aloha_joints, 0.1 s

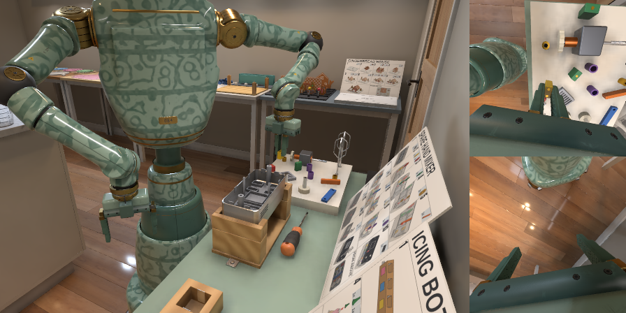R joints 71 25 -119 88 -131 62 -120, 386 -140 774, 0 0 -100, 0 100 0, 110. L joints -22 83 -16 133 77 -77 18, 232 369 897, -1 0 -100, 81 59 -1, 13. Torso joints 412. Base. Camera 1118 -67 1283, -88 27 -38, 29 96 0
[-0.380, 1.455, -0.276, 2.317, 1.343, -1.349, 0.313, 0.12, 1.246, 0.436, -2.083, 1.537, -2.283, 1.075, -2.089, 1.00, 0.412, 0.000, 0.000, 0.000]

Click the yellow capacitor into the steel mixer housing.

[-0.153, 1.310, -0.337, 2.324, 1.484, -1.631, 0.215, 0.00, 1.245, 0.436, -2.083, 1.536, -2.282, 1.075, -2.091, 1.00, 0.412, 0.000, 0.000, 0.000]
